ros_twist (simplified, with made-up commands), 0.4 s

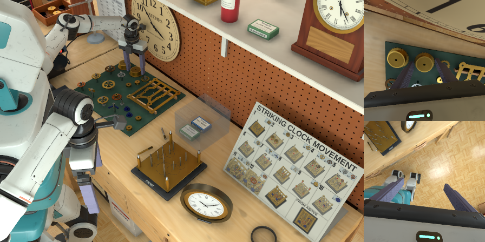R 301 -265 412, 0 0 -100, 0 -100 0, 128. L 379 697 31, 0 0 -100, 87 -50 0, 68. Base. Camera 465 -866 1199, 6 71 -70, 100 -10 -1

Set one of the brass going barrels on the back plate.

right_twist: {linear: {x: 0.000, y: 0.000, z: 0.000}, angular: {x: 0.00, y: 0.00, z: 0.00}}
right_gripper: {position: 0.128}
left_twist: {linear: {x: 0.000, y: 0.000, z: 0.000}, angular: {x: 0.00, y: 0.00, z: 0.00}}
left_gripper: {position: 0.041}
cmd_vel: {linear: {x: 0.000, y: 0.000}, angular: {z: 0.000}}
